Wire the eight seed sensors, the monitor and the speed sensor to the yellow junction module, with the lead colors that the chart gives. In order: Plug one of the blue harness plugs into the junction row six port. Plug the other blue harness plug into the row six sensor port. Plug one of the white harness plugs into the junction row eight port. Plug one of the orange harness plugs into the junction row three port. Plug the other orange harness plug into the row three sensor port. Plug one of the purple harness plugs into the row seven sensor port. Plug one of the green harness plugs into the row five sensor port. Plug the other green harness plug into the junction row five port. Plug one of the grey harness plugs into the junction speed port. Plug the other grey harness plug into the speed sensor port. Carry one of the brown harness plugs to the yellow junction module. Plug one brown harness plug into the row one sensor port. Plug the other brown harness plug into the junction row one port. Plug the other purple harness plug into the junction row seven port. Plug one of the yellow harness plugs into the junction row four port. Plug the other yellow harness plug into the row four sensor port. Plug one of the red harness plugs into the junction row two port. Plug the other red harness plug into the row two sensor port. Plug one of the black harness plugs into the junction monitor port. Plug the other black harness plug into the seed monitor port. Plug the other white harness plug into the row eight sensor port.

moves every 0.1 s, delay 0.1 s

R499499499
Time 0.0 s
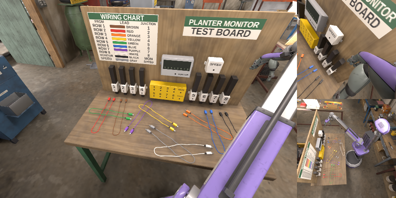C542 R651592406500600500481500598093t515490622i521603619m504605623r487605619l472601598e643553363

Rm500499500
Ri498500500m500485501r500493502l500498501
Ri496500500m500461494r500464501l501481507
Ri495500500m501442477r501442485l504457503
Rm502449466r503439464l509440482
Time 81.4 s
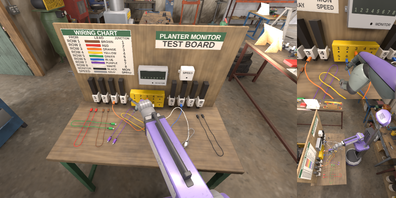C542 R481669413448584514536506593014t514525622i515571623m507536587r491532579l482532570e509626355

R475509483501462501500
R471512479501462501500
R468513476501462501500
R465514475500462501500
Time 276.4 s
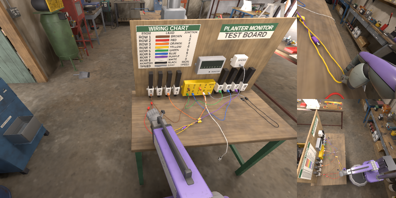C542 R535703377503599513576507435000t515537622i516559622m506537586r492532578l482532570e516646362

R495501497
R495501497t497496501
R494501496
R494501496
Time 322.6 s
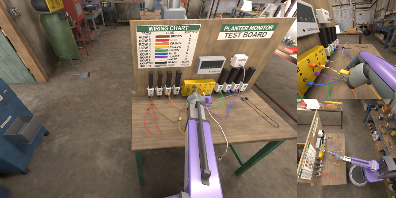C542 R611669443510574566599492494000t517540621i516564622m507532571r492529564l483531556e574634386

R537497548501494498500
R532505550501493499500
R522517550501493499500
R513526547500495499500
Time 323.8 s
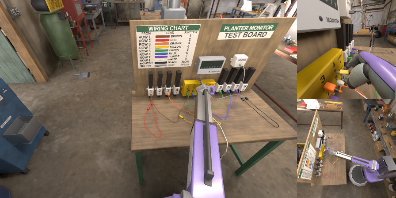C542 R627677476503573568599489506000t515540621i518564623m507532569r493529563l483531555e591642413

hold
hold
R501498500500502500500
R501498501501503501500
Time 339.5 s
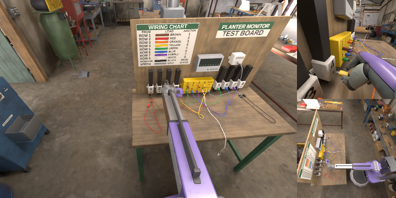C542 R567687479506579561599490503000t516537621i517560622m507532570r492529564l483531556e538648420

Rt503515494i502486496m500500499l500500499
R500499500t502513495i500487496
Rt503514495l500500501
Rt503515494l501500501
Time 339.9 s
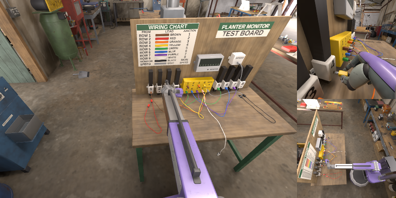C542 R567687479506579561599490503000t516535622i517560622m507532569r492528563l483531555e538648420

hold
R500500499
R499501500499500500500
R498501502
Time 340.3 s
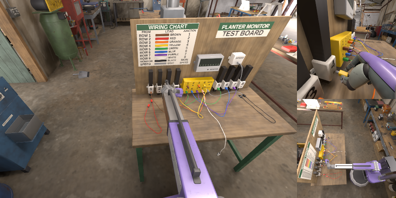C542 R567687479506579561599490503000t517535622i516560622m507532569r492528563l483531556e538648420

R499499503
R500499504
R500499504
R500499504
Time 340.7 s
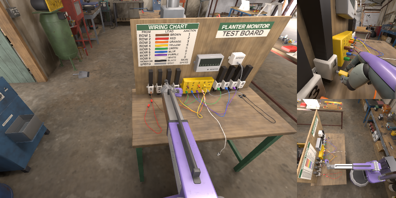C542 R567688481506580560599490503000t517535622i516560622m507532569r492528563l483531556e537648422

R500498504
R500498504t502517493i502486496m500500501l501500501
R500499502t503520491i503483494
Rt504523489i504479492
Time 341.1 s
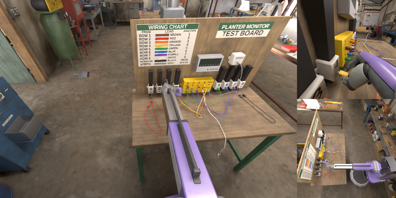C542 R566688482506580560599490503000t516535621i516560622m507532569r492528563l483531556e537648424

Rt504526487i504475490
Rt504528485i504470487
Rt505529484i503466484
hold
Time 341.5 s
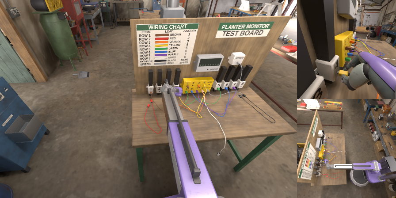C542 R566688482506580560599490503000t516538621i518561622m507532570r492528563l483531556e537648424

hold
R500499500500501500500t505526486i506471488m500500499
R499500501500503500500t505529484i506469486
R499500502500504500500t505530483i506467485
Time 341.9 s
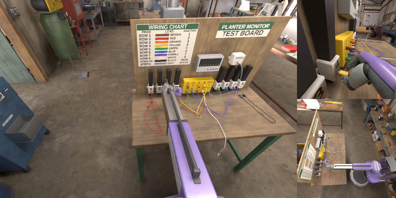C542 R566688483506580560599490503000t516537621i516561622m507532570r492528563l483531556e537648424

R499500503500504500500i507467485
R499500505500504501500t506529484
R499500506500504502500
R500500506500504504500
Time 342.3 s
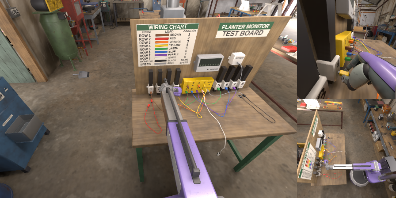C542 R566688483510580559599490497000t514538620i516561622m507532569r492528563l483531556e535648427

R500501507500504506500
R500501508500503507500
R500501508500502508500
R500501508500501509500
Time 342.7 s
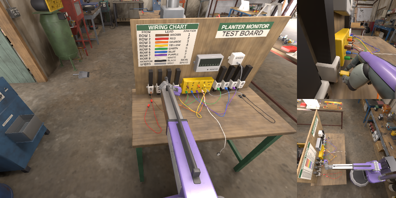C542 R566687485507581559600497491000t513538620i516561622m507532569r492528563l483531556e535646430

R500501507500500509500
R500502507500500507500t510527485i507465484
hold
R499502506t508529483i506467485
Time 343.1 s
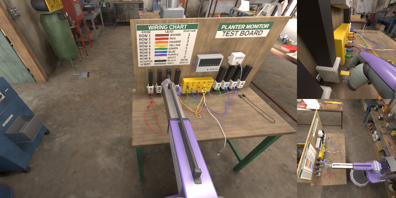C542 R566687486499581558599508490000t511539620i516562622m507532569r492528563l483531556e539643432

hold
Rt508528485i506468486l500500501
R500502503t504514494i502484495r500501500
R501501500t501499501i500499500r501500500l501500500
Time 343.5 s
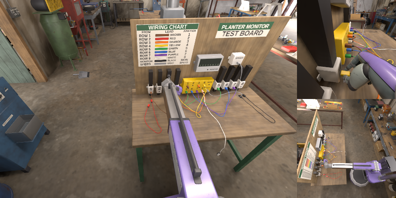C542 R566687486499581558599509489000t510540619i516562622m507532569r492528563l483531556e539643432

R501501499t501499500i500499500r500500499l501500500
R501501499t501499500i500499500r500500499
R501501499500500501500t501499500i500499500r499500500
Rt501498500i500501500
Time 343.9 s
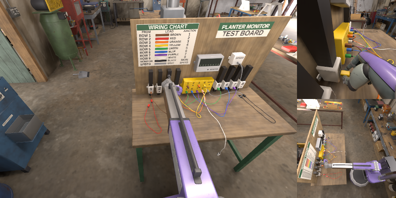C542 R566688485498581559599509490000t511537620i515564623m507532569r493529563l483531556e539643431

R501494495t501494500i500505500m500500502r500500502l500500502
R501485489t503487501i500509500m500501507r500499505l500499505
R493476480501501500500t503489502m500500509r499501509l500500506
R480472473501504499500i499503500m500502508r499501507l500501510
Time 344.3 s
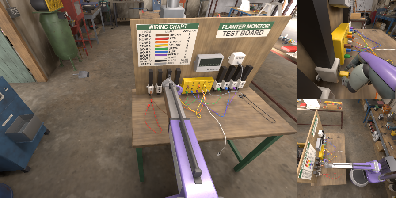C542 R566685483498581559599510490004t512531620i515569623m507532572r493528566l483531558e540641429

R463478470501507499500m500501504r499501505
R450489471501509499500t501501501i500496500m499503509r500502506l499502508
R443496472502510498500t501506500i501493499
R441498472502510498500t501509500i501491499l500501504
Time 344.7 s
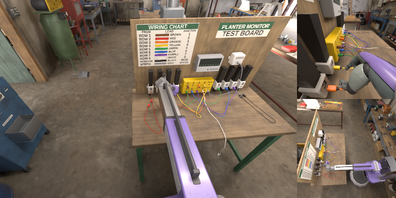C542 R553677472503580560598509482014t514524622i515571623m507534581r491530575l482531567e526634419

R441499472502509498500t500511500m500501502
R442500471502509498500t500504500i501494499
R442501472502508497500t500504500i501495500
R441502472502507497500t501504498i500501500m500500499
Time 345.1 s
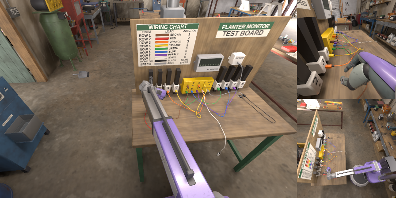C542 R526676459516577562594507468000t515534622i516561622m506536587r492531578l482532570e495636409

R442505473502505497500t502516493i501490497m500499497r500499497l501500498
R443509473502504497500t500501500i499505501m500501500r499500500l500500501
R454523478502503497500i499502501m500500501l500500501
R470542486501502498500t499493503i500504501r500501501
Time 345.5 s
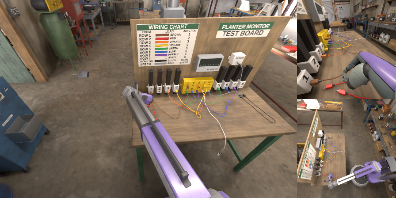C542 R505678450523574563592503462000t516543619i517557621m506536585r492531577l482532569e477639403

R486545493t500505498i501490498m500499499r500500498l501500499
R495532497500500500500t500499501i500499500m500500501r500500499l501500500
R500516498t500503500i500498500m500501500
R501505499t499497501i499503500
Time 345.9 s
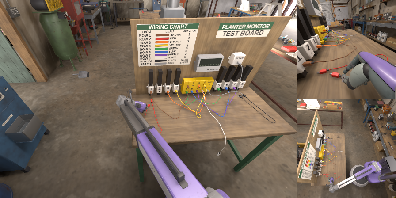C542 R497694446526573563592502460000t516540621i517556621m506536586r491531578l482532570e469654401

Ri500501500
hold
hold
hold
hold
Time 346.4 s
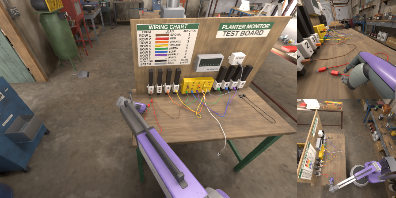C542 R497696446526573563592502460000t515537622i516559622m506537586r491531578l482532570e469655401

R502498499
hold
hold
R503499501
R508500509497499501500
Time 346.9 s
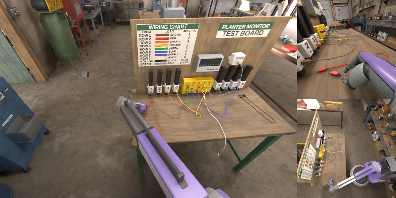C542 R497695446526573563592502460000t515537622i516559622m506537586r491531578l482532570e469655401

R514501517495498502500
R518501521494497503500
R517501520494497503500t500498500i499502500
R511502513496498502500t500495500i499505501
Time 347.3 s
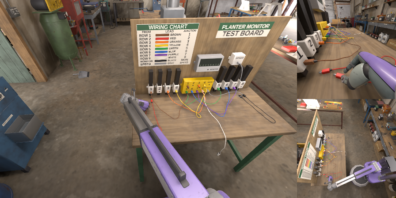C542 R503697454521579558593502463000t515536622i516559622m506537586r491531578l482532570e476654410

R505503505t500492500i499508501
R501502500t500493500i499507501
R501501499
R501501499
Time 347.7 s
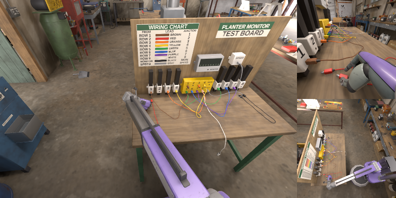C542 R504698455520580557593502464008t515529622i515566623m506537586r491531578l482532570e477654411

R501503499
R501505500
R501506500
R502507500
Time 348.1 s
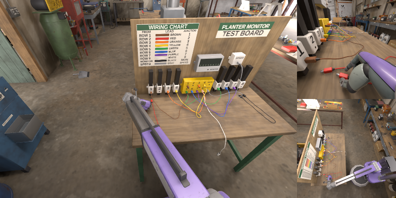C542 R504700456520580557593502464009t515528622i515567623m506537586r491531578l482532570e477656412

R502507500t500502500i500497500
R501505500t501505500i501494499
hold
Rt500504500
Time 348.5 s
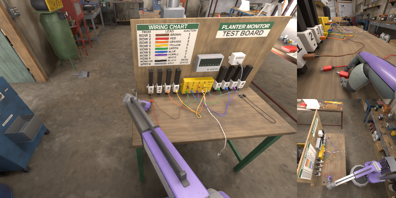C542 R504703456520580557593502464004t515531622i516563622m506537586r491531578l482532570e477658412

R501499499t500504500i500502500
hold
Rt500504500
Rt499504500i499502501
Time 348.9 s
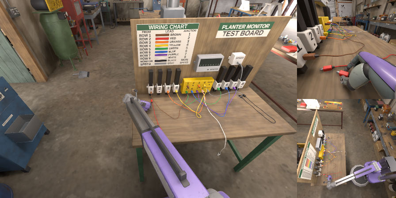C542 R504703456520580557593502464001t516535622i516564622m506537586r491531578l482532570e477659412

Rt499504500i499504501
Rt500506498i500499500m500499500
Rt501516493i502486497m500498496r500499496l501500497
Rt502517493i503483496l502499496
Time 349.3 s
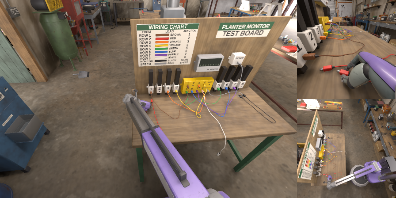C542 R504703456520580557593502464000t516539622i515566623m506536586r491531578l482532570e477659412

Rt501515494m500498496r500499496
R501498499t501515494i502483496m500498496r500499496l502500496
R501492499t501516493m500498496r500499496l501499496
R500482498t502517492i503482495m501498496r500499496l501499496
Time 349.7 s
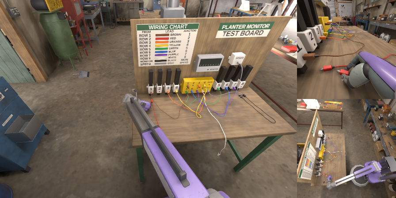C542 R504703456520580557593502464000t516540621i515565623m506534582r491530573l483531564e477659412

R495466493503503499500t502519492i503480495m501499496r500499496l501499496
R490453487506505497500t502520491i503480494m501499496r500499496
R492446481509504496500t502522490i503477493m500499496r500499496l501500498
R499444475510501496500t503525487i505474491m500499496r500499496l500501498
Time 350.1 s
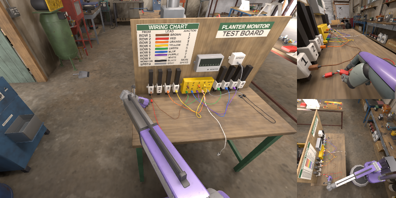C542 R501688452525576560592502460000t516540621i515564623m507534578r492529569l484530560e474649409

R503443472510499496500t503528485i505471490m500499496r500500496
R504443472510499496500t504531482i506467487m500499496l500501499
R503444473510499496500t505533480i507465485m500499496r500500497l500501499
R503444472510499495500m500499496r500500497
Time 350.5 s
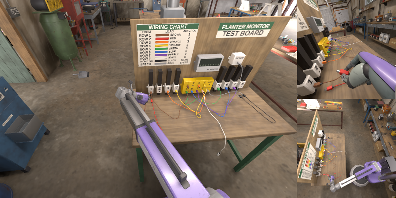C542 R502661440528564572592502462000t516541621i516564623m507533574r492528566l483531557e473629391

R504444473510499495500m500500496
R503444473510499496500
R503443473510499496500
R503443474510499496500
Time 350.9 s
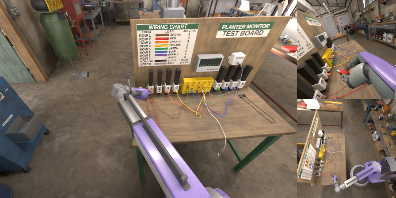C542 R502640431530554579593502464000t516541621i515564622m507533570r492528564l483531556e474618380

R502443475510500496500
R501443476510500496500
R500443476510501496500
R500443476510501496500
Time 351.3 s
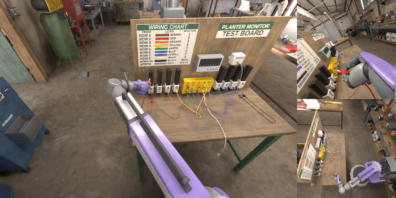C542 R502616421531541586594502465000t516541621i515564622m507533570r492528564l483531556e474604367

R501442476510500496500
R501442476511500496500
R501442476511501496500
R500443476510501496500
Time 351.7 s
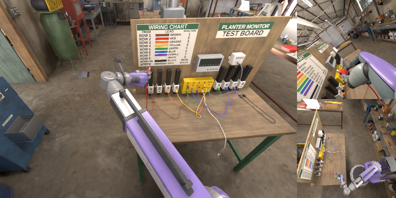C542 R502592411533527590594502465000t516541621i515564622m507533570r492528564l483531556e474590357

R501443477510501496500
R501442477510500496500
R500442477510500495500
R501445477510501496500
